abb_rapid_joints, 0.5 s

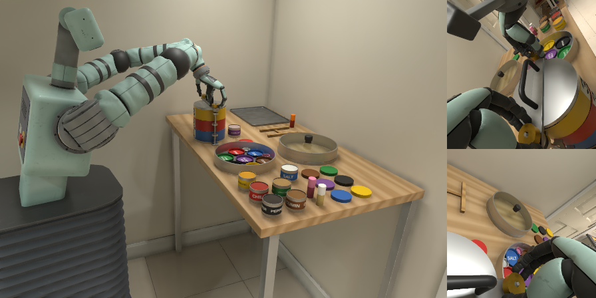R joints 133 15 -102 52 137 -124 156, 614 20 167, 2 -1 -100, 55 -83 2, 26, tips 12 19 105, 20 58 105, 5 57 104. L joints 106 61 -73 68 144 -80 -15, 651 173 168, 2 -2 -100, -40 92 -2, 25, tips 14 -20 105, 20 -57 105, 5 -58 106. Torso joints 148. Base. Camera -41 -1049 503, 50 77 -38, 84 -54 3
T_ROB_R: MoveAbsJ [132.7,15.5,-101.5,52.1,137.0,-123.7,156.2], vmax, fine, tool0;
T_ROB_R: g_MoveTo 25.8;
T_ROB_R: Set_thumb [12.1,19.3,104.5];
T_ROB_R: Set_index [19.6,58.0,105.0];
T_ROB_R: Set_middle [5.3,57.4,104.5];
T_ROB_L: MoveAbsJ [106.0,60.6,-72.6,67.6,143.8,-80.4,-14.8], vmax, fine, tool0;
T_ROB_L: g_MoveTo 25.2;
T_ROB_L: Set_thumb [13.8,-19.7,104.6];
T_ROB_L: Set_index [20.2,-57.0,105.2];
T_ROB_L: Set_middle [5.4,-58.0,105.8];
Set_torso [148.1];
Set_base [0.0,0.0,0.0];

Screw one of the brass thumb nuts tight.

T_ROB_R: MoveAbsJ [122.6,34.8,-83.3,80.7,104.3,-98.2,110.4], vmax, fine, tool0;
T_ROB_R: g_MoveTo 32.6;
T_ROB_R: Set_thumb [12.3,15.7,104.4];
T_ROB_R: Set_index [19.6,61.0,105.0];
T_ROB_R: Set_middle [5.3,61.3,104.5];
T_ROB_L: MoveAbsJ [119.2,66.3,-91.4,88.9,108.8,-65.3,53.8], vmax, fine, tool0;
T_ROB_L: g_MoveTo 33.9;
T_ROB_L: Set_thumb [12.8,-15.7,104.6];
T_ROB_L: Set_index [20.2,-61.9,105.2];
T_ROB_L: Set_middle [5.4,-63.0,105.8];
Set_base [0.2,-0.2,0.0];
